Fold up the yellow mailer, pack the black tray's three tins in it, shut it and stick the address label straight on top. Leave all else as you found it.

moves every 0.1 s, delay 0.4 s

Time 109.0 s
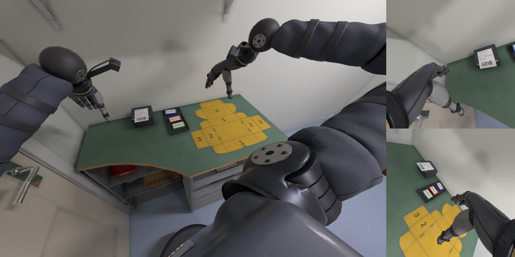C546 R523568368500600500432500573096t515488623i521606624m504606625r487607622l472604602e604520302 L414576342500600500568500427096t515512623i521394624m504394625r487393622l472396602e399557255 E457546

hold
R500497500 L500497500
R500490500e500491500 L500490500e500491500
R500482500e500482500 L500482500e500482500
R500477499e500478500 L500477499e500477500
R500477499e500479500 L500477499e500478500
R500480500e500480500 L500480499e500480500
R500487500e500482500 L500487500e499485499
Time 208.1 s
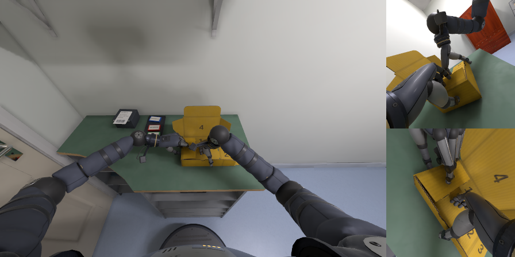C547 R515645333513595472461531587084t515498624i521598625m504596625r487596622l473597606e581617282 L487638338551586506415552491032t515485624i515419625m506457574r490460566l479461560e391600277 E498547

L500506503499501511500l501500499
L499507503499503508500m500500499
Ri500496501 L498509503499505505500t500495500i500506500
Rt499500500i500495500 L498511503499506502500
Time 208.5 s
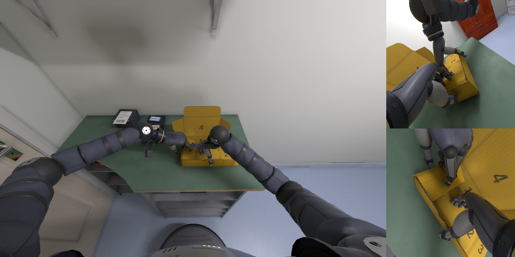C547 R515645333513595472461531587083t515498624i521597625m504596625r487596622l473597606e580617282 L487639338527596503404527490024t515479623i515423625m506457572r490460564l478461558e391588287 E498547

L499513503499505501500
L499514502t500498500
Ri500501500 L499517502
Ri500503500 L498520502
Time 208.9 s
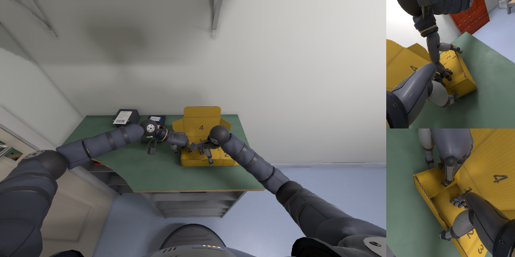C547 R515645333513595472461531587083t515498624i521597626m504596626r487596622l473597606e580617282 L486641339518598501402518495020t515476623i515426625m506457571r490460563l479461557e393585291 E498547

L498521502
L497519502
Rt500501500i500501500m501505501 L495517502
Rm501505502 L494516502
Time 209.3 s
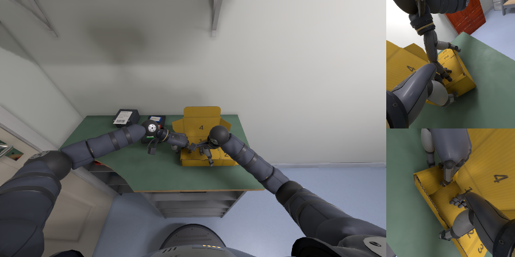C546 R515646333513595472461531587083t515498624i521593625m504598625r487596622l473597606e580618282 L486643340518598501402518498018t515475624i515428625m506456565r490460563l479461557e395587292 E498547

L494514502
Rm500504502 L493513502498500500500
Rt499500500 L493512502t500494499i501506499
Rm500504502 L494509502i501507499
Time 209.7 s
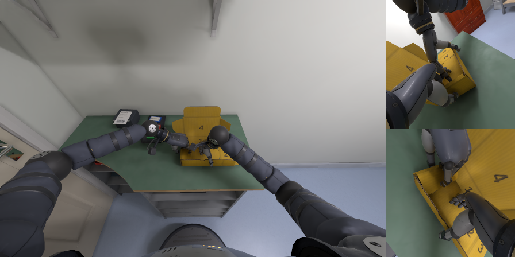C546 R515646333513595472461531587083t515498624i521595626m504598625r487596622l473597606e580618283 L486644340517598502402517498019t515476624i515427625m506455563r490460563l479461557e395587292 E498547

Ri499502499m500503502 L494507502
L494505502
Rt499496500i499507499m500508502r500504500l500503499 L495504502i501508499
Ri500507500m500509502
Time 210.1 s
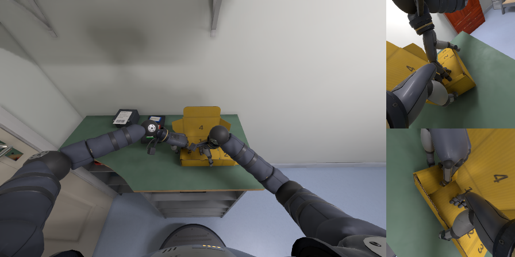C546 R514645333513595472461531587083t515498624i521595626m504598625r487596622l473597606e580618282 L485643340517599502401517499018t515474624i515427625m506455565r490460563l479461557e394587292 E498547

Rt499496500i500507500m500510502
L496506502
Ri501505498m499510500
Rt500501500i501502499m499511500
